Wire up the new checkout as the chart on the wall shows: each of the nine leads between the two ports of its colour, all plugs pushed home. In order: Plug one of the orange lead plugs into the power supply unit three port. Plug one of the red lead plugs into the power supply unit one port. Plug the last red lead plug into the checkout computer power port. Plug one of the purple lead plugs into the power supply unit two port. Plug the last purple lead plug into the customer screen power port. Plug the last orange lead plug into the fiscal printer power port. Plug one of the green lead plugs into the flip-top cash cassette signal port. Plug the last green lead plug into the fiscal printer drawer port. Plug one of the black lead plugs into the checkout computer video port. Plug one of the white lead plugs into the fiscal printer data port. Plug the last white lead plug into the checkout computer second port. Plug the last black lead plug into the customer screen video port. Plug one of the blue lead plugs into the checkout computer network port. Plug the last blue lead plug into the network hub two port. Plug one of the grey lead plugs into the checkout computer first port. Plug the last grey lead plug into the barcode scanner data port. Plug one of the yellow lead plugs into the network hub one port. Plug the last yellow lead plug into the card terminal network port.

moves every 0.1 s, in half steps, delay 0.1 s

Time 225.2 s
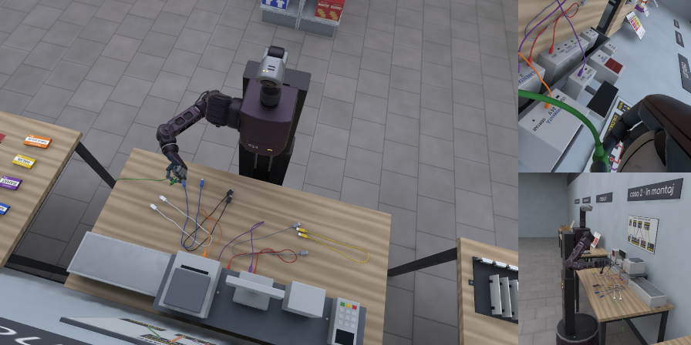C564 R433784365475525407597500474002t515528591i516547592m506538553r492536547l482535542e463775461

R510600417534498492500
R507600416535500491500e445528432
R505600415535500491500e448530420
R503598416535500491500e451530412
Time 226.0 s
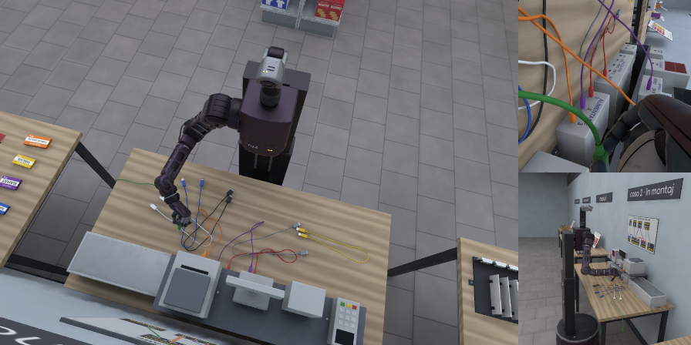C564 R434825332481564425597500475002t516528591i516547592m506538553r492536547l482535542e446786428

R493578433514500498500
R495560448510500498500
R498534470
R502512488
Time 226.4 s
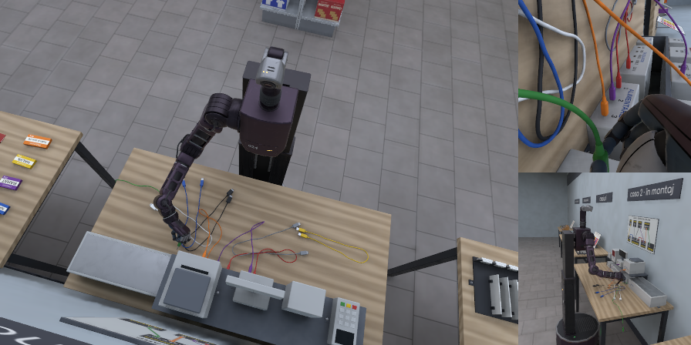C564 R433838321483569430597500476002t516528591i516547592m506538553r492536547l482535542e445788413

hold
hold
hold
hold
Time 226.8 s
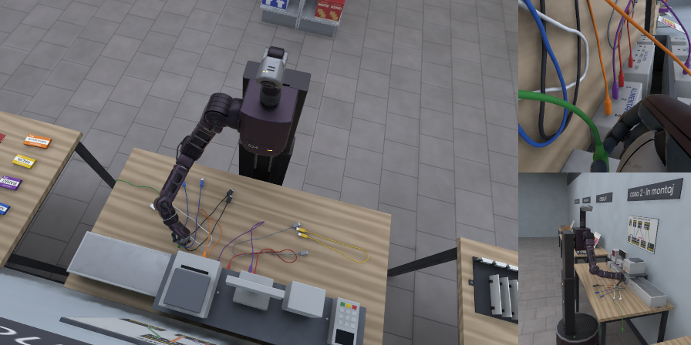C564 R433838321482569430597500475002t516528590i516546591m506538553r492536547l482535542e445788413

R500500500
R499498503
hold
Rt502523485i505478481
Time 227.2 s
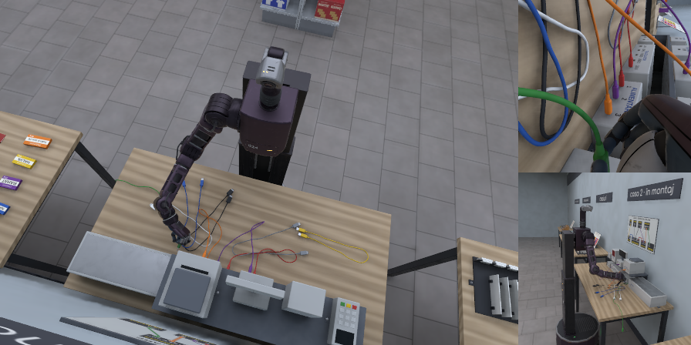C564 R433838322482569430597500475001t516528590i516546591m506538553r492536547l482535542e445788413

hold
hold
R503516497
R503532492
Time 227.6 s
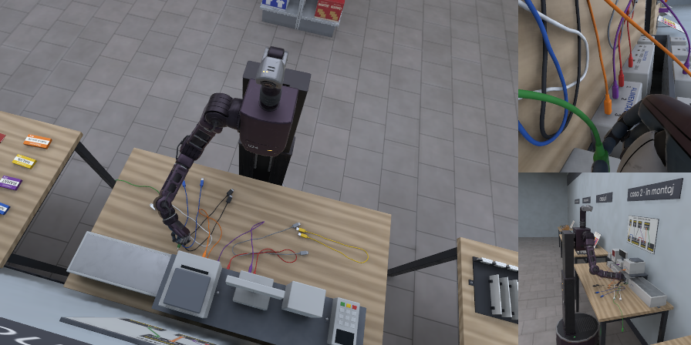C564 R433839322482569430597500475001t515528590i516547592m506538553r492536547l482535542e445788412

R501542487
R499540483501498502500
R498528479
R498514479
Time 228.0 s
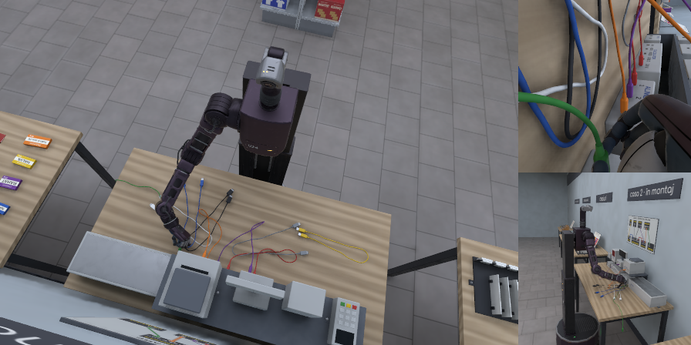C564 R432847318483569430597500476001t514528590i516547592m506538553r492536547l482535542e446788405

R497504484
R497500488
R499500492
R499500492
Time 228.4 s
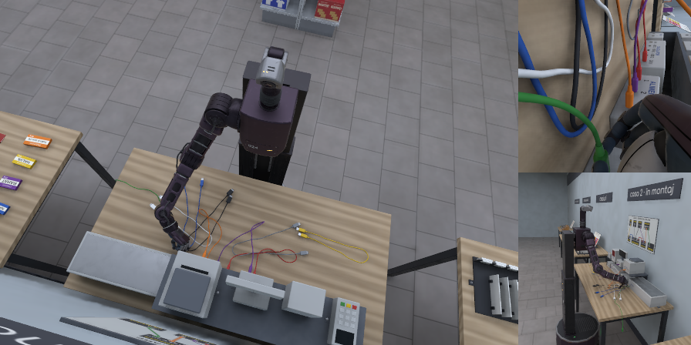C564 R431848316483569430597500476002t514528590i516547592m506538553r492536547l482535542e446788402

R499498492
R499498492
R496498491
R495498489
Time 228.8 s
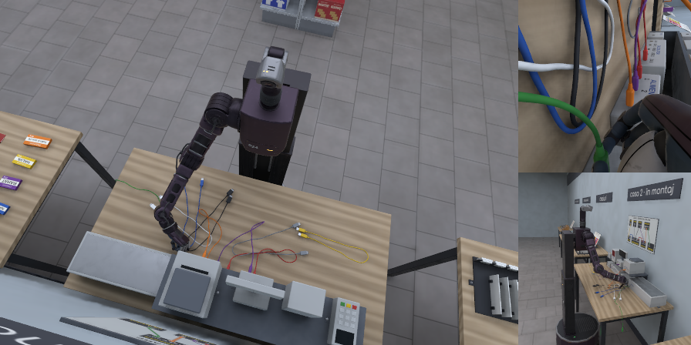C564 R431848315483570430597500476002t514528590i516547592m506538553r492536547l482535542e445788400

hold
hold
hold
R497498493
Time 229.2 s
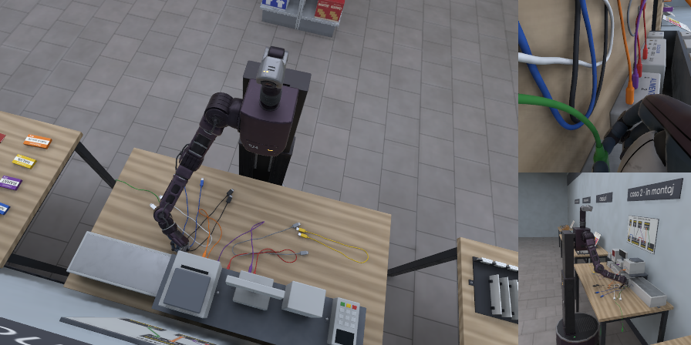C564 R431848314483570430597500476002t514528591i516547592m506538553r492536547l482535542e445787400

R495496489
R495496485
R495496483
R494498481
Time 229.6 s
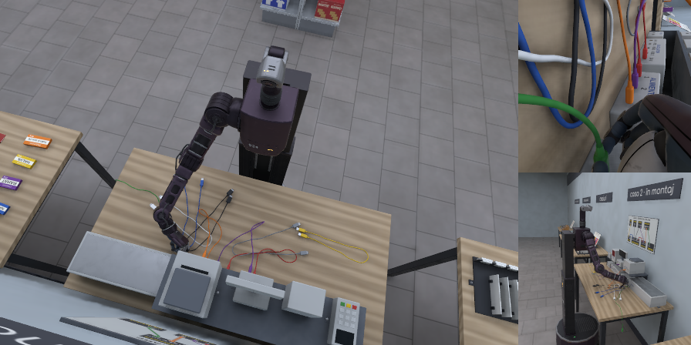C564 R431847314483570430597500477002t514528591i516547592m506538553r492536547l482535542e445787399

R493498479
R492498477
R492498475
hold
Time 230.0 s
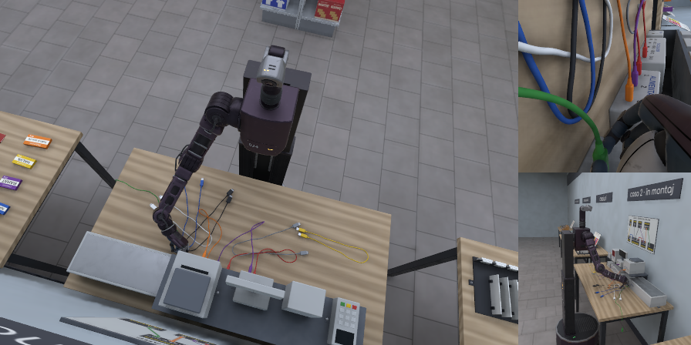C564 R430847312483570430597500477002t516528590i516548592m506538553r492536547l482535542e445786396

hold
hold
R498498494t502520488i504480485
R502500504t500508496i501491495
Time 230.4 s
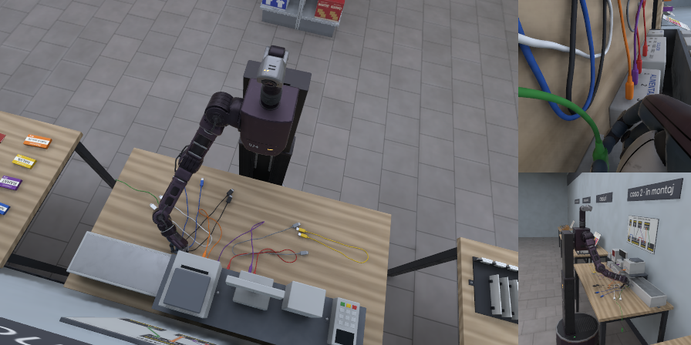C564 R430847312483570430597500476002t516528590i516548592m506538553r492536547l482535542e445787397

R502500506t500499500i500501500
Rt500497500i500503500
Rt500495500i500505500
R502496506t499488501i499514499m500499504r500499501l500499501
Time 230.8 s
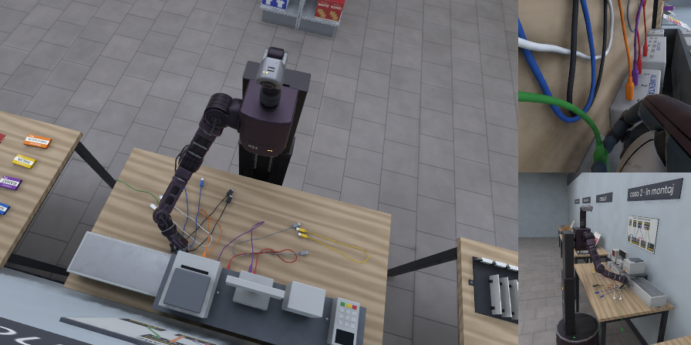C564 R430847313483569430597500476008t515524590i515552593m506538553r492536547l482535542e445787398

R507476521t499491501i499512499m500500505r500498505l500498504e504506535
R510452544502504499500t499495500i499508499r500499504e503508573
R511430565502516499500i499501500m499500505r500499506l501499505e505508611
R504420579500528500500e510502629
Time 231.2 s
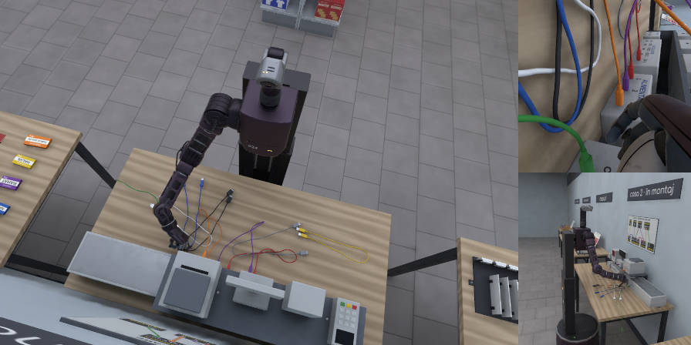C564 R431840320480570432596501472020t514517591i514562592m506537558r492534551l482533546e445788411

R482426584498540501500m500499504r500499504l501500503e518496623
R455442583498548501500e526490604
R437464577498554501500
R431482573500558500500l500500501
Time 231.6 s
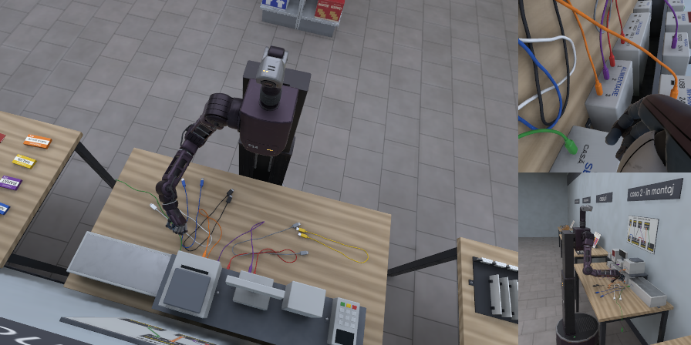C564 R423828337459570441583501444018t514518590i514561592m506536562r492533555l482533549e450787432

R432496569500558500500
R431500567498558501500
R432500564498558501500
R432502564500560500500e553512507
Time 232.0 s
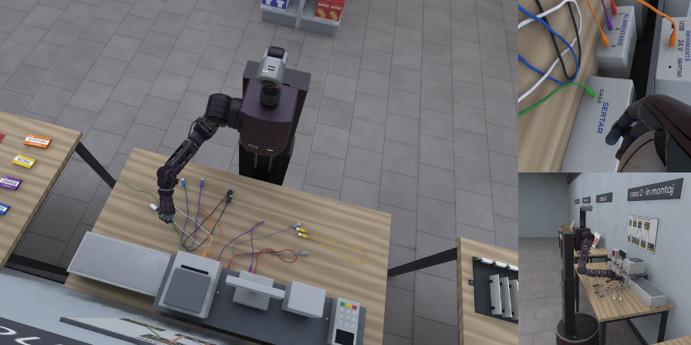C564 R409827351440570460555500417018t514518590i514561592m506536562r492533555l482533550e460788439

R432502564500562500500e547512497
R431502562501562502500e549516481
R429502563501560502500
R429502563501560502500
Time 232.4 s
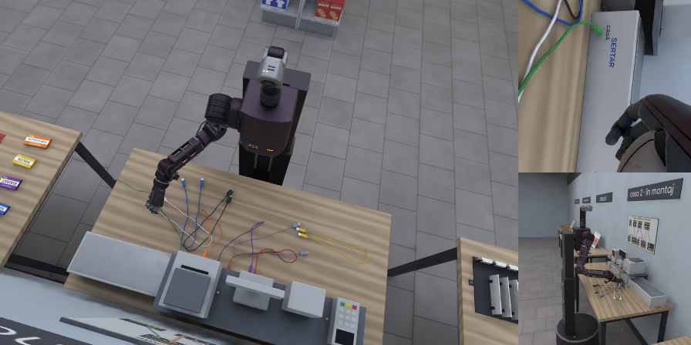C564 R394827364429569487518500402018t514518590i514561592m506536562r492533555l482533550e469791436

R428502566500560500500
R425504567500560500500
R422508571503558501500
R416514573503554501500e494512405
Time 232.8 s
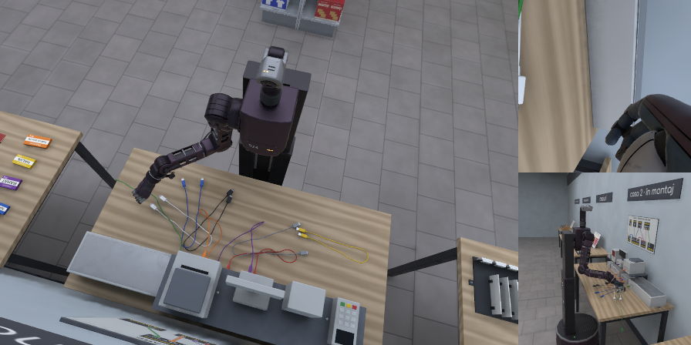C564 R377828381430569519474500403018t514518590i514561592m506536562r492533555l482533550e473795423

R422530571501548502500e483506379
R432546564500542500500e470496371
R453554547502528499500e466490410
R468550531502516499500e464492463
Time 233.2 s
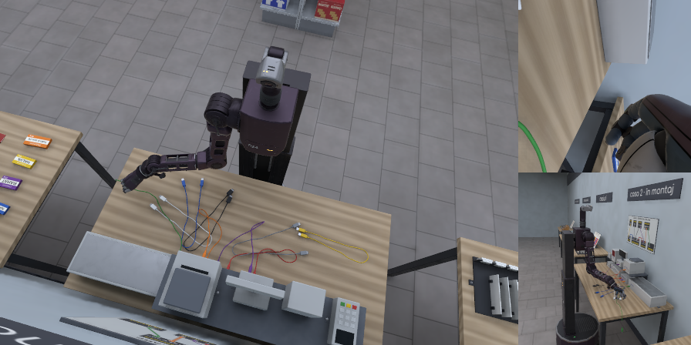C564 R365836392437570534453500412018t514518590i514561592m506536562r492533555l482533550e468794403

R484532518e477496492
Re491498500
hold
hold
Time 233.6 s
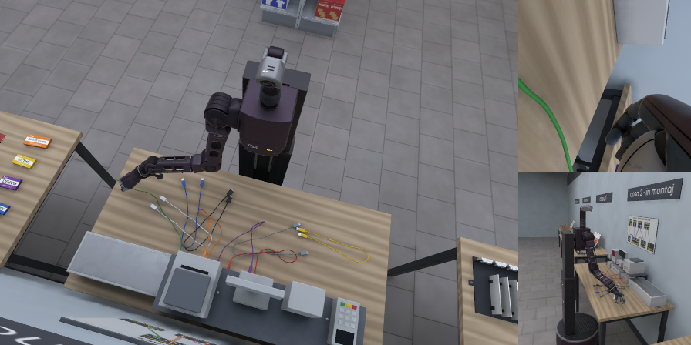C564 R363840395437569536450500413018t514518590i514561592m506536562r492533555l482533550e465794402

hold
hold
R488516497
R475532493
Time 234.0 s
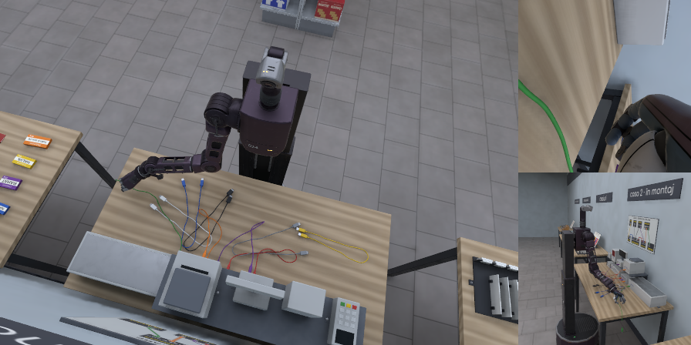C564 R362841395437569536450500413018t514518590i514561592m506536562r492533555l482533550e464794402

R467544490
R470544491
R482542495
R492538497
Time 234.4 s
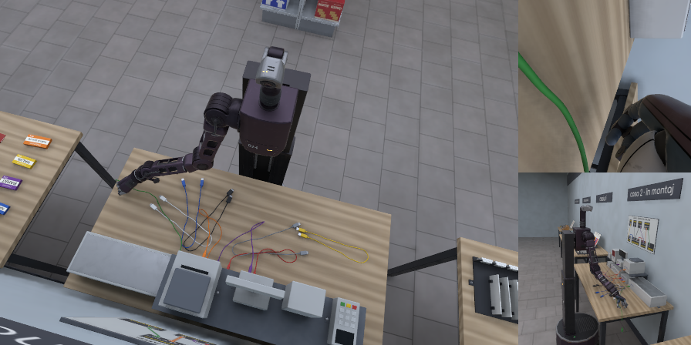C564 R356850393437569536450500413018t514518590i514561592m506536562r492533555l482533550e454792404

R500524500
hold
hold
hold
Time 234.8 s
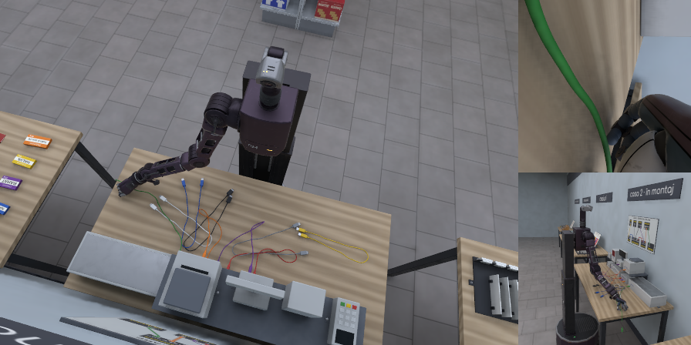C564 R356853393437569536450500413018t514518590i514561592m506536562r492533555l482533550e452791406

hold
Rt501505500i501495499
hold
Ri500495500
Rt500503500i500495500
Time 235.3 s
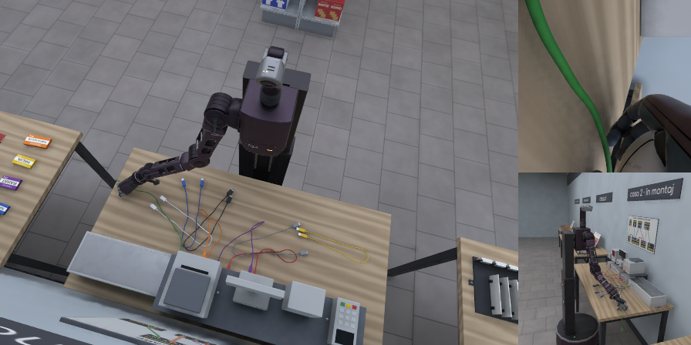C564 R356853393438569536450500413013t514521590i515556591m506536562r492533555l482533550e452791406

hold
Rt500499500i501495500
Rt500496500i501495500
hold
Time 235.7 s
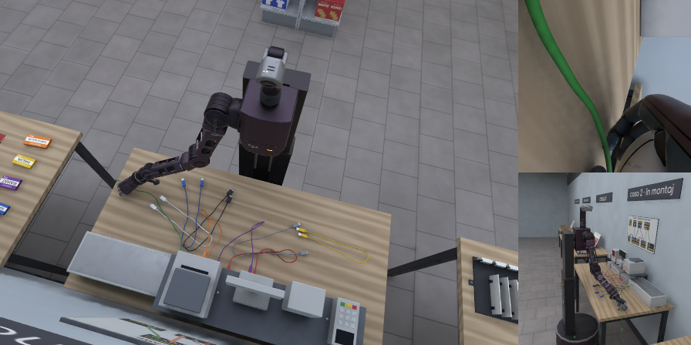C564 R356853393437569536450500413009t514523590i515552592m506536562r492533555l482533550e452791406

R502500499i501495500
Ri500495500
Ri500495500
Ri500495500
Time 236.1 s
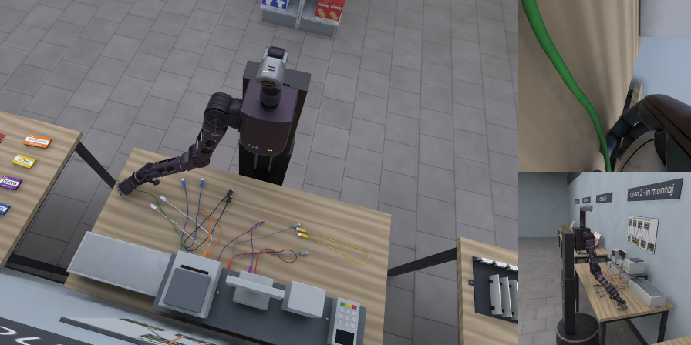C564 R355853393437569536450500413010t514519590i516547592m506536562r492533555l482533550e452791406

Rt500504499i501497498
Rt501514495i502489492m500500498r500501498l500500498
Rt502523490i504482485m500500497r500500497
Rt503523488i504482485
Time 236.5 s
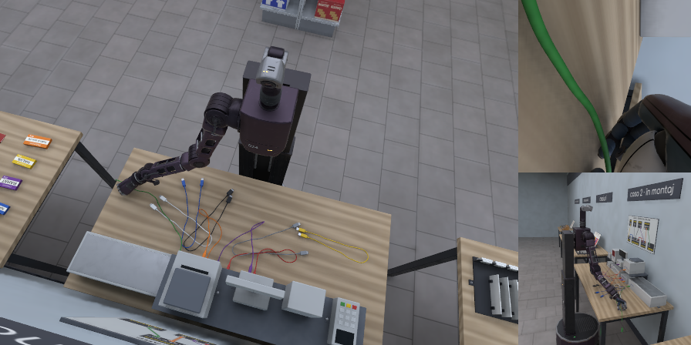C564 R356853393438569536450500413000t515527588i517539587m506536561r492534554l482533549e452791406

Rt503520490i504484488m500500497r500500498l501500498
Rt500498503i500500502m500500503r500500503l500500502
Rt500502503i500500502
Rt500504502
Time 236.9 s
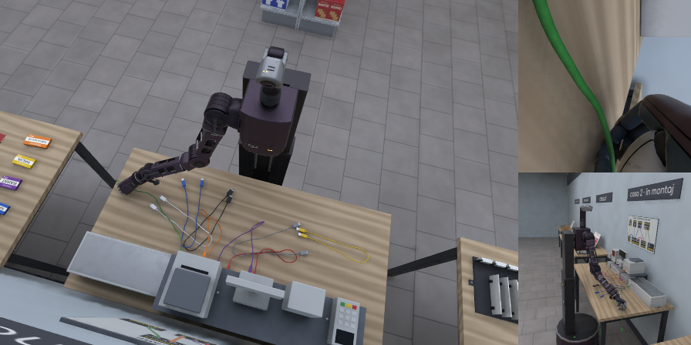C564 R356853393437569536450500413000t514530590i517539590m506536561r492533554l482533549e452791406

Rt500506501
hold
Rt501506499
Rt501506499
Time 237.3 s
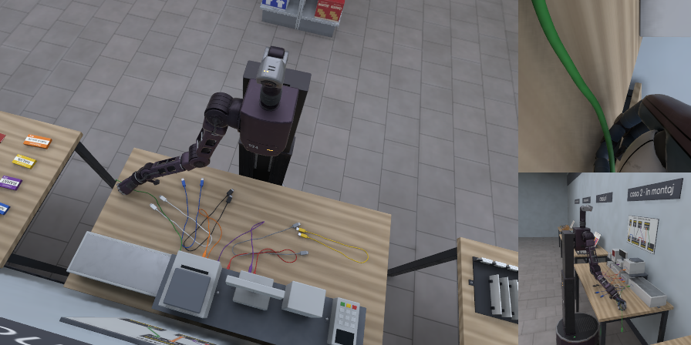C564 R356853393437569536450500413000t514532592i517540591m506536563r492534556l482533550e452791406

Rt501507499
hold
Rt501507498
Rt501507498
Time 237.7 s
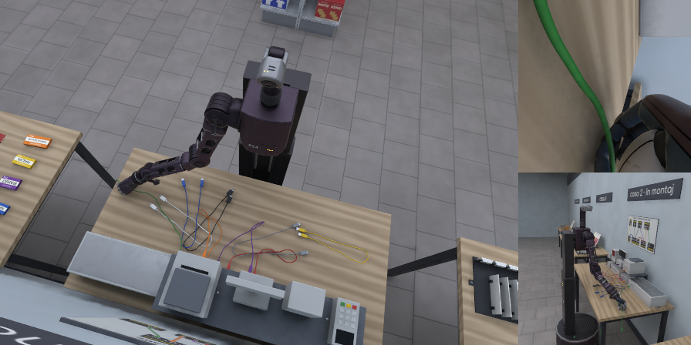C564 R356852393437569536450500413000t514534592i517542592m506536563r492534556l482533550e452791406

Rt502511493i501492494m500500499r500500499l500500499e496500515
Rt504519486i503484487m500500497r500500498l500500498e494498527
Rt506526477i505478478r500500497e491498530
Rt506524479m500500497l501500498e490498528
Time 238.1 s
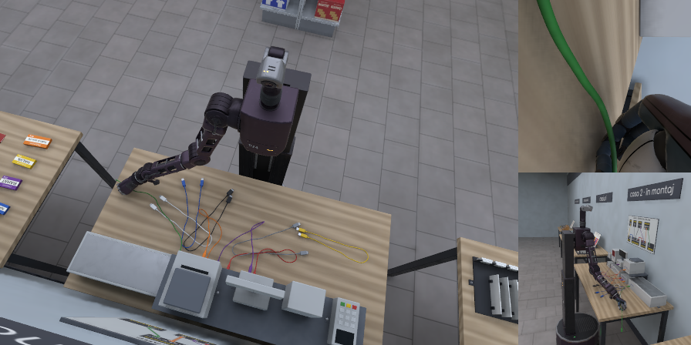C564 R356853393437569536450500413000t513536591i516542592m506537560r492534554l482533549e451791409

R502496499m500500497r500500498l501500498
R503474501500498500500r500500498e507502525
R503448501500492500500m500500497r500500498l500500498e516504532
R503428503501484502500r500500498l500500498e515502550
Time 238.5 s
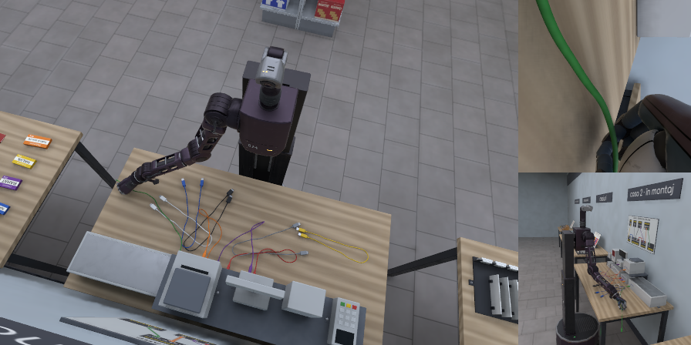C564 R355848393437569535452500412000t513536591i516542592m506537557r492534551l483533547e453791414

R503420503500478504500m500500497r500500498e508498564
R502416506500474504500r500500498l500500498
R504416505502472504500m500500498r499501498
R504416505502472504500m500501498l500501498
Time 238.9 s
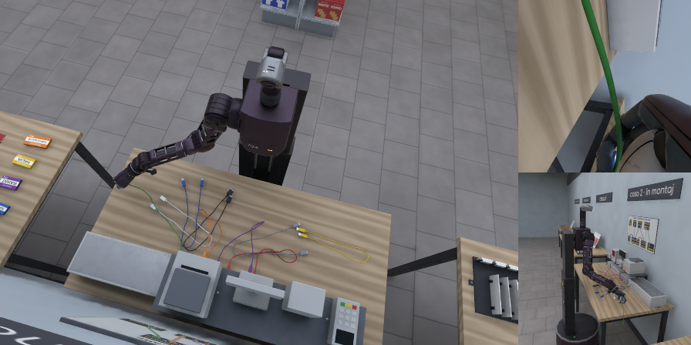C564 R356832394430568524467500406000t513536591i516542592m506537554r492534549l482533544e454790428

R507418506500472504500
R508416508499472503500r500501499e476458585
R512416508499470503500r500501499l500501499
R517418508502472504500r500501499
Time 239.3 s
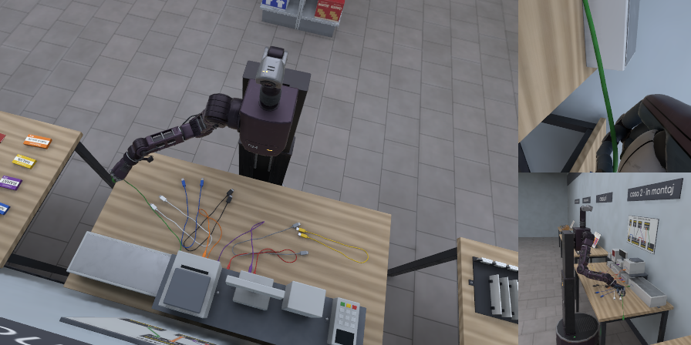C564 R357816395426566510486500401000t513536591i516542592m506538553r492535548l482534543e451783443

R525426509500474504500r500501499
R545444509499480503500
R563470510500486500500
R574500510499492498500r500501500e551494537
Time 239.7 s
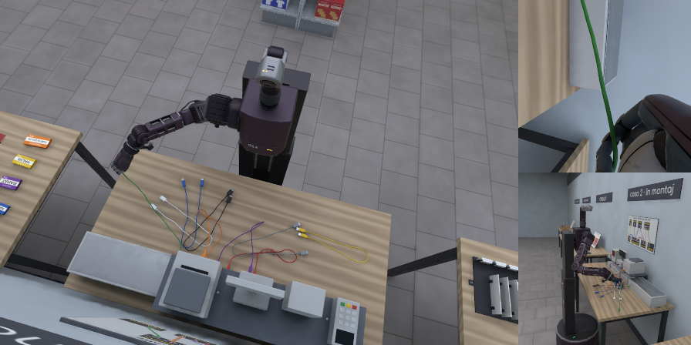C564 R366805397424565500500500400000t513536591i516542592m506538553r492536547l482535542e454778454

R575524511499494498500
R568542512499496498500
R563552514501496497500
R558558514501496497500
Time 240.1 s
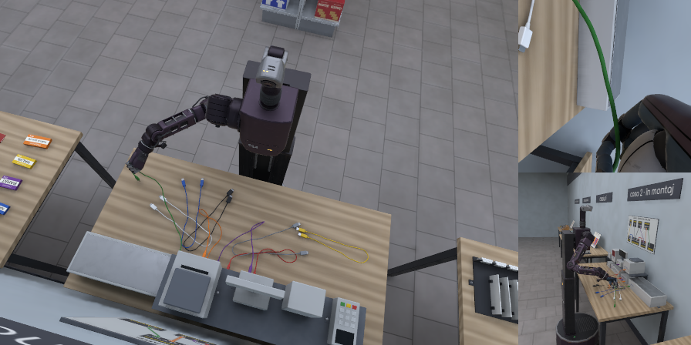C564 R379812399425566497504500400000t513536591i516542592m506538553r492536547l482535542e466778459

R553562516501496497500
R548566516e529490518
R547566517498498496500
R545568518500496496500
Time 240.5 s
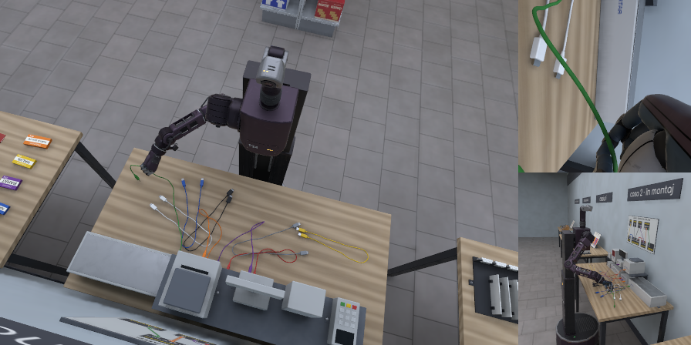C564 R389824403426567495506499400000t513536591i516542592m506538553r492536547l482535542e473776462

R544568520
R540568522501496497500
R539570525
R534572529501498497500
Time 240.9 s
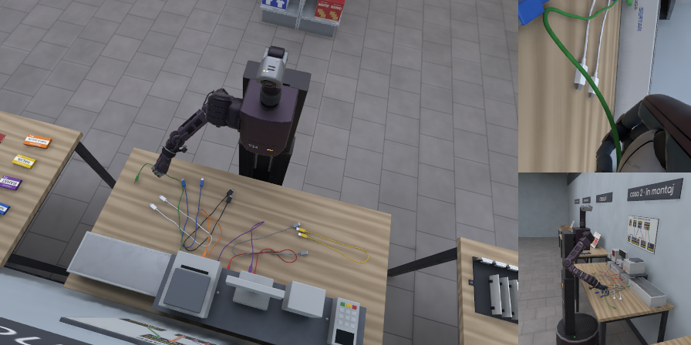C564 R397838408428569494508500400000t513536591i516542592m506538553r492536547l482535542e473773466

R532568528501498497500
R528558520
R524546516500498500500
R514526507
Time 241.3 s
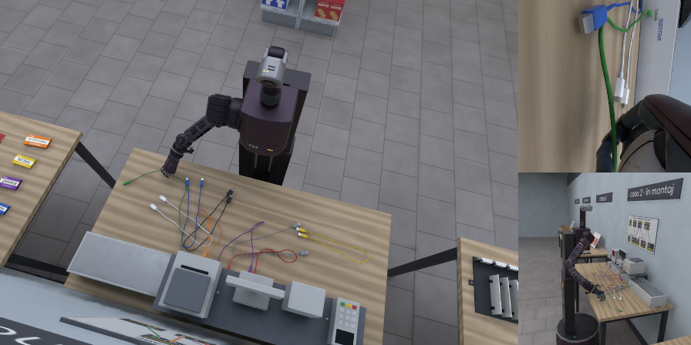C564 R403851413428570493509499400000t513536591i516542592m506538553r492536547l482535542e481780458

R505508502t506522482i505480481
Rt506523481i505479480
Rt507524480i506478478
hold
hold
